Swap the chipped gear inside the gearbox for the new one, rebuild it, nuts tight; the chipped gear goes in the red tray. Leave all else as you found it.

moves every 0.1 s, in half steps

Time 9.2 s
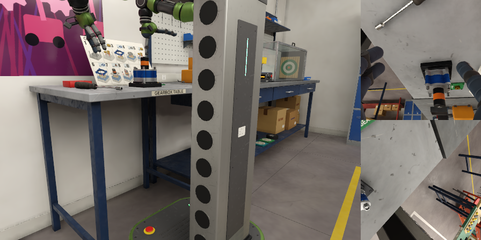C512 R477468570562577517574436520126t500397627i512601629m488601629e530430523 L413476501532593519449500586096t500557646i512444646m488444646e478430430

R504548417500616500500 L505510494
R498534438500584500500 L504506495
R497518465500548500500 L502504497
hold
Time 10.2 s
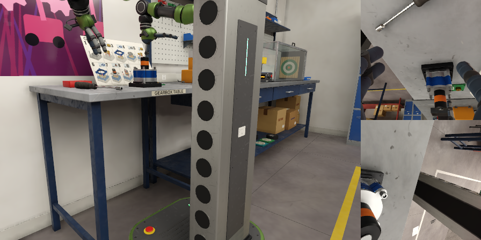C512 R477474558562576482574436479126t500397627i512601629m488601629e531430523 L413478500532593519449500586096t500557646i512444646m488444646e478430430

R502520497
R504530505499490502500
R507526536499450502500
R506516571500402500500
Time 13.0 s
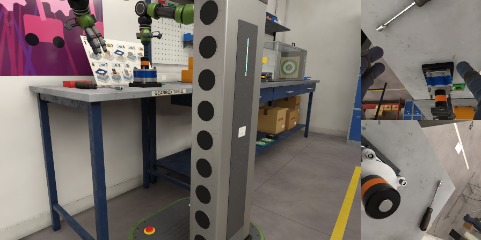C512 R463477542521579442526438426126t500398628i512601629m488601629e532430522 L413478500532593519449500586096t500557646i512444646m488444646e478430430

R572498551491386498500t500492492
R536486535
R513486515492476497500
R504488505
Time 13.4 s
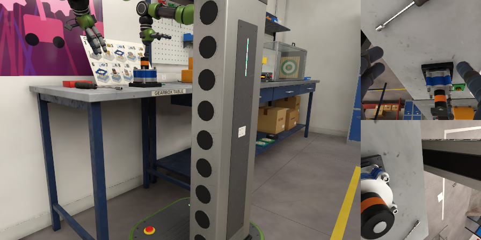C512 R472476549547577458557437448126t500396625i512601629m488601629e532430522 L413478500532593519449500586096t500557646i512444646m488444646e478430430

Rt500499499
Rt500501501
hold
hold
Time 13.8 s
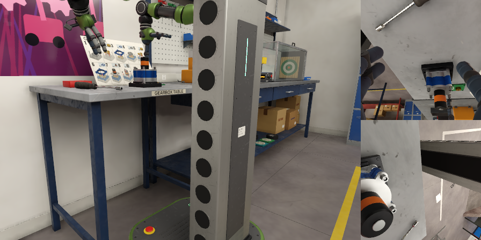C512 R472475548548577457557436449126t500396626i512601629m488601629e531430523 L413478500532593519449500586096t500557646i512444646m488444646e478430430

R473500476500548500500t500501501
R442500457500598500500
R410498450500640500500
R393498465500656500500
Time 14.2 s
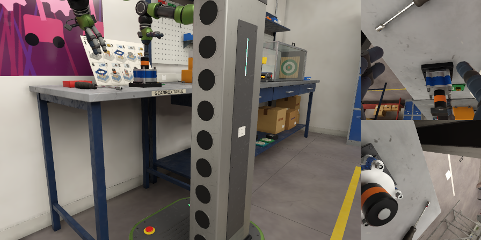C512 R464475543527577442532436430126t500397626i512601629m488601629e531430523 L413478500532593519449500586096t500557646i512444646m488444646e478430430

R385498489500660500500
R385498515499660502500
R393498541499660502500
R404498565499660502500
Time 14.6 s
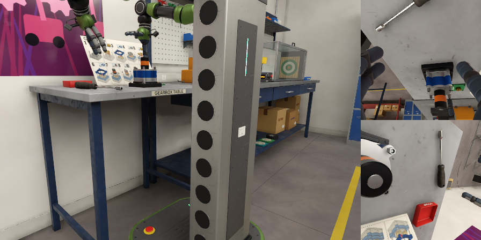C512 R444475543472577442466436431126t500397627i512601629m488601629e530430523 L413478500532593519449500586096t500557646i512444646m488444646e478430430

R419500584500660500500
R440500600500660500500
R464498611502662501500
R492498618502662501500
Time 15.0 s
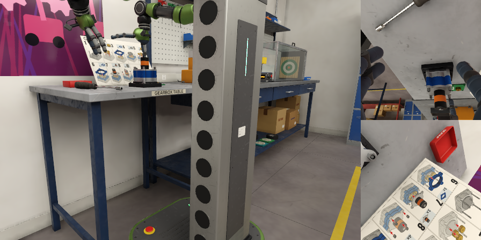C512 R432475559438577485425436484126t500397627i512601629m488601629e529430524 L413478500532593519449500586096t500557646i512444646m488444646e478430430

R519498616502662501500
R544500610500660500500
R566500597500660500500
R587500580500660500500
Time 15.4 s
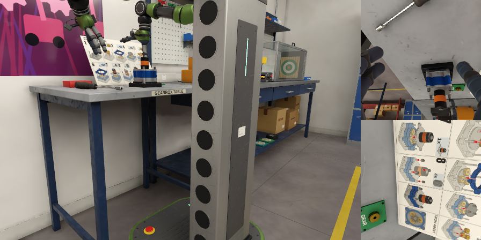C512 R437475579450577540441436549126t500397627i512601629m488601629e530430524 L413478500532593519449500586096t500557646i512444646m488444646e478430430

R601498558501660498500
R614498535501660498500
R619498509501660498500
R619500484500660500500
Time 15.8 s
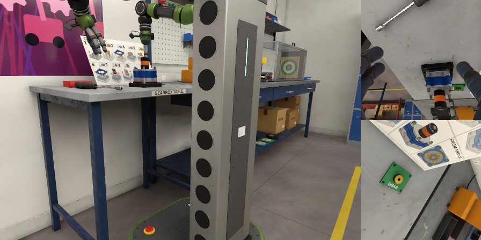C512 R455475587500577564500436577126t500397627i512601629m488601629e530430523 L413478500532593519449500586096t500557646i512444646m488444646e478430430

R613500459500660500500
R601500434500660500500
R583500415498660499500
R562500397498662499500
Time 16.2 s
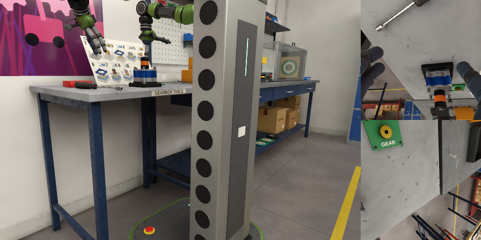C512 R473475579550577540560436548126t500397627i512601629m488601629e531430523 L413478500532593519449500586096t500557646i512444646m488444646e478430430

R538498385498662499500
R514500387500652497500
R501512417500610500500
R497524458500554500500
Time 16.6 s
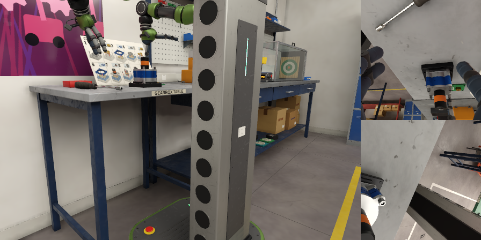C512 R477476560563577490576436487126t500397627i512601629m488601629e531430523 L413478500532593519449500586096t500557646i512444646m488444646e478430430

R504522518500474500500
R504516566498408499500
R494514599499364494500
R472512608501346493500
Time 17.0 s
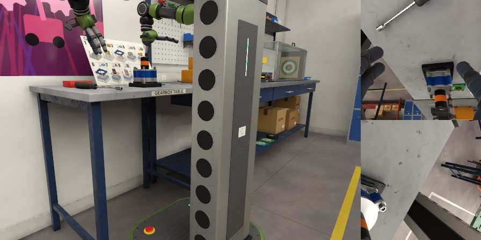C512 R477477567561579509578438510126t500398628i512601629m488601629e532430522 L414478500532593519449500586096t500557646i512444646m488444646e478429430

R446512605502338491500t500499498
R425512591503336492500t500498498
R406510572505336491500
R396512549506338492500
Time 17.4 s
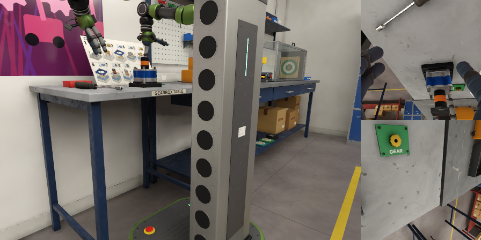C512 R466477584530579553542439567126t500398628i512601629m488601629e531430523 L413478500532593519449500586096t500557646i512444646m488444646e478430430

R387512521508338493500t500497497
R385512495508338496500t500498498
R391512468508338499500
R400512443510336500500
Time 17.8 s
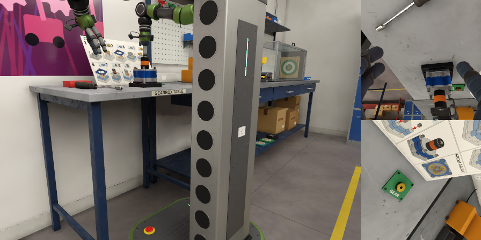C512 R446477586478579557474438575126t500398627i512601629m488601629e529430524 L413478500532593519449500586096t500557646i512444646m488444646e478430430

R416512422509336502500
R435512404508336503500
R458512391506336505500t500497497
R484514384506336505500
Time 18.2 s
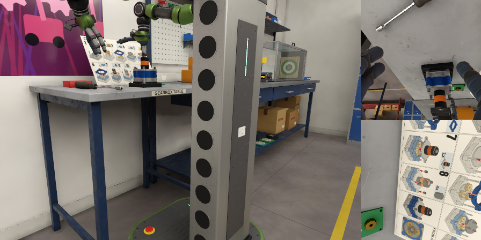C512 R432477571441579518426438527126t500398627i512601629m488601629e528430525 L413478500532593519449500586096t500557646i512444646m488444646e478430430

R511512382507336508500
R535512386504336508500
R561512395501334508500t500495496
R583512413498334509500
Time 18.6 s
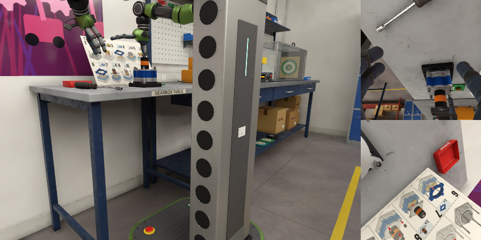C512 R435477551448579466433438459126t500398628i512601629m488601629e528430524 L413478500532593519449500586096t500557646i512444646m488444646e478430430

R601512432497334508500t500495495
R616514455495334506500
R622514480494334505500
R624512507492336504500t500494494
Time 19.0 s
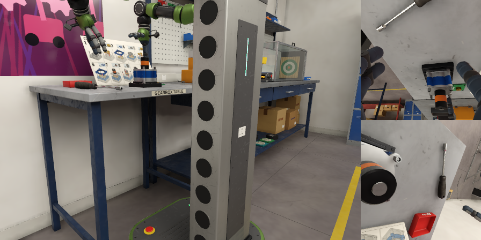C512 R452477540495579439491439422126t500399628i512601629m488601629e530430523 L413478500532593519449500586096t500557646i512444646m488444646e478430430

R618512533490336503500
R605510554490344500500t500493493
R572500551491386498500
R540488533492434497500
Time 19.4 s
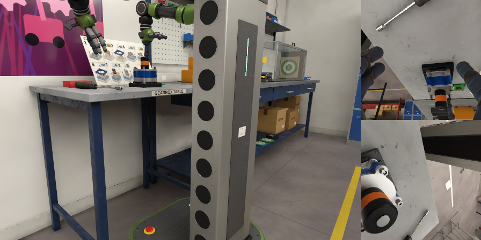C512 R470477546542579455552438441126t500399628i512601629m488601629e532430522 L413478500532593519449500586096t500557646i512444646m488444646e478430430

R515486517t500492492
R505488506
Rt500497497
Rt500499499
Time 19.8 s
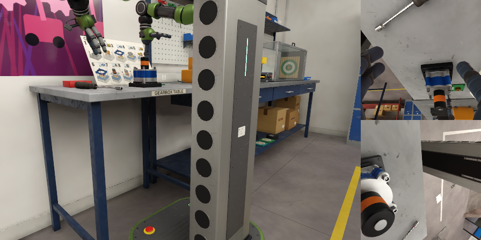C512 R472475549548577458558436449126t500397627i512601629m488601629e531430523 L413478500532593519449500586096t500557646i512444646m488444646e478430430

hold
Rt500500499
R488500486500526500500
R457498464500574500500t500499499
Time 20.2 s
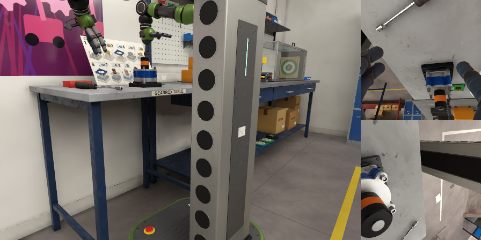C512 R472475548547577457556436448126t500401629i512601629m488601629e531430523 L413478500532593519449500586096t500557646i512444646m488444646e478430430

R427498451500620500500
R400498456500648500500
R389498477499658502500
R385498502499660502500
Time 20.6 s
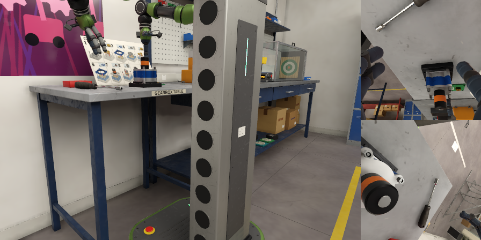C512 R457475541507577436508436424126t500399628i512601629m488601629e531430523 L413478500532593519449500586096t500557646i512444646m488444646e478430430

R390498528499660502500
R397500552500660500500
R411500575500660500500
R430500593500660500500
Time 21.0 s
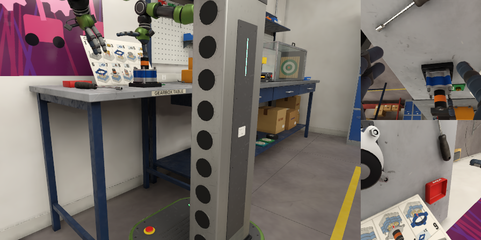C512 R438475547455577455445436446126t500399628i512601629m488601629e530430523 L413478500532593519449500586096t500557646i512444646m488444646e478430430

R452500607500660500500
R477498614502660501500
R505498618502662501500
R531498613502662501500
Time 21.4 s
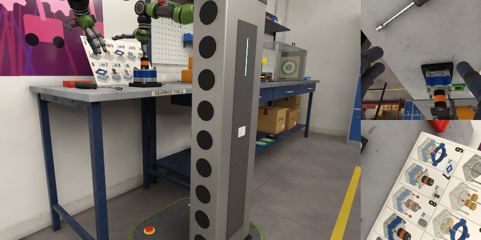C512 R432475567436577507424436509126t500399628i512601629m488601629e529430524 L413478500532593519449500586096t500557646i512444646m488444646e478430430

R556500604500660500500
R577500590500660500500
R594498571501660498500
R607498548501660498500
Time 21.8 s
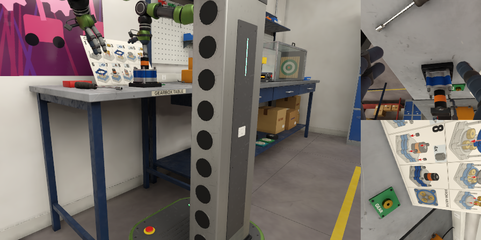C512 R442475584466577554460436565126t500399628i512601629m488601629e530430524 L413478500532593519449500586096t500557646i512444646m488444646e478430430

R617498522501660498500
R619500496500660500500
R616500471500660500500
R609500445500662500500
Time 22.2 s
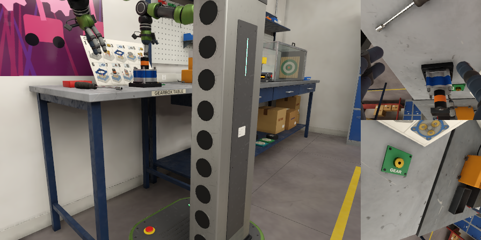C512 R462475586521577560526436573126t500399628i512601629m488601629e530430523 L413478500532593519449500586096t500557646i512444646m488444646e478430430

R593498423500662497500
R574498405500660497500
R551498392498660499500
R527500384500660500500
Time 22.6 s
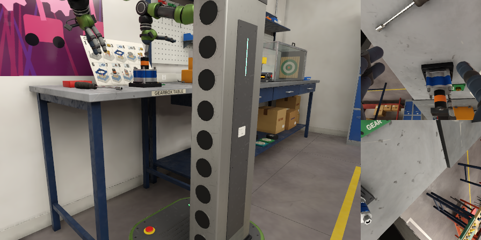C512 R476475572561577521572436525126t500399628i512601629m488601629e531430523 L413478500532593519449500586096t500557646i512444646m488444646e478430430

R507506399500634500500
R497520435500586500500
R501524488498514499500
R504518546498438499500
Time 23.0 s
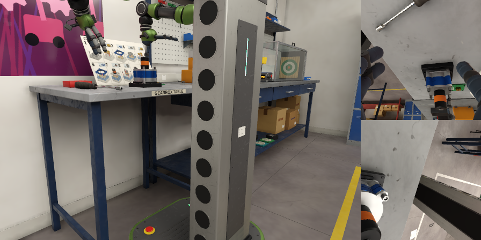C512 R477476559562577486575437482126t500399629i512601629m488601629e531430523 L413478500532593519449500586096t500557646i512444646m488444646e478429430

R502514585500384497500t500497498
R484514606499352494500t500496497
R459512608501342493500
R434512598502338491500t500496496
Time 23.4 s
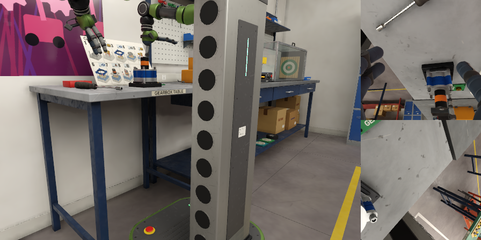C512 R475477574555579528571439534126t500399629i512601629m488601629e532430523 L414478500532593519449500586096t500557646i512444646m488444646e478430430

R415512581503336492500
R398512560505336494500t500495495
R390512534506338495500
R385512507508338496500t500495495
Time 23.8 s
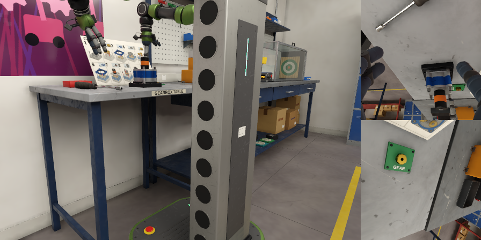C512 R459477587511579560518439577126t500398628i512601629m488601629e530430524 L413478500532593519449500586096t500557646i512444646m488444646e478430430

R386510480510338497500
R392512454508336499500t500495495
R406512429510336500500
R423512410509336502500
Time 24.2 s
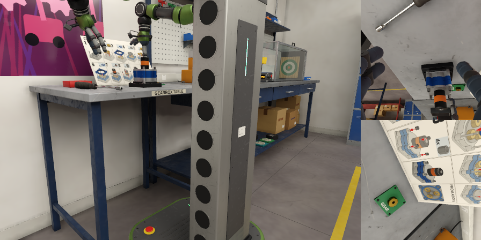C512 R439477582459579547451438562126t500398628i512601629m488601629e528430525 L413478500532593519449500586096t500557646i512444646m488444646e478430430

R447512396508338503500
R471512387506338505500t500494494
R499512380505336506500
R524514382502336507500t500493494
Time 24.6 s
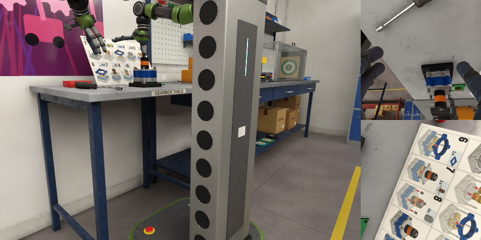C512 R431477563438578499422438501126t500398628i512601629m488601629e528430524 L413478500532593519449500586096t500557646i512444646m488444646e478430430

R550512390501334508500
R575514404499336507500t500493493
R596512422497334508500
R611514445497336508500
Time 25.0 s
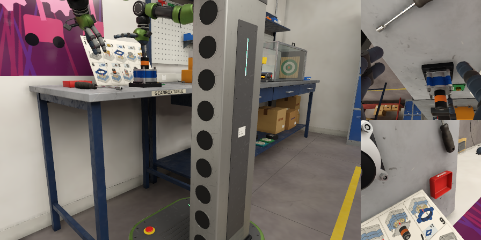C512 R440477545462578451451438439126t500398627i512601629m488601629e529430523 L413478499532593519449500586096t500557646i512444646m488444646e478430430

R620512469494334505500
R625514496494336505500
R622514522493336502500t500492492
R614514548492336501500
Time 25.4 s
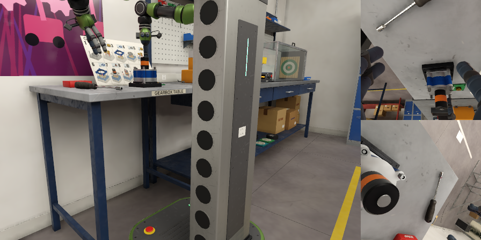C512 R460477541515579440517438423126t500398628i512601629m488601629e531430522 L413478500532593519449500586096t500557646i512444646m488444646e478430430

R590504554491362498500t500492492
R555492543492410497500
R524486524
hold
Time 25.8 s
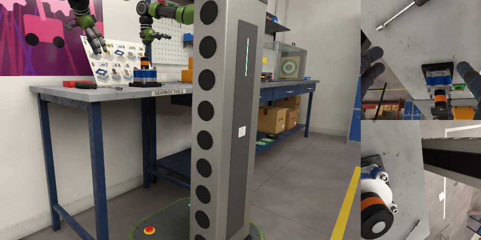C512 R472476548547578458557437447126t500393623i512601629m488601629e532430522 L413478500532593519449500586096t500557646i512444646m488444646e478430430

Rt500500499
Rt500504504
Rt500504504
R504498498t500501501
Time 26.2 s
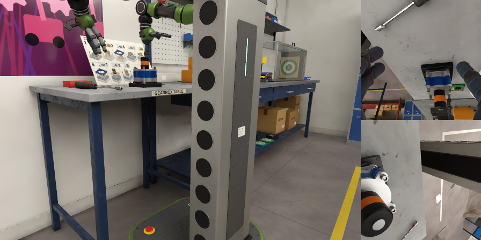C512 R472475548548577458557436449126t500396626i512601629m488601629e531430523 L413478500532593519449500586096t500557646i512444646m488444646e478430430

R498498496498508499500
R474498478498548499500
R441498459500598500500
R413498453500636500500
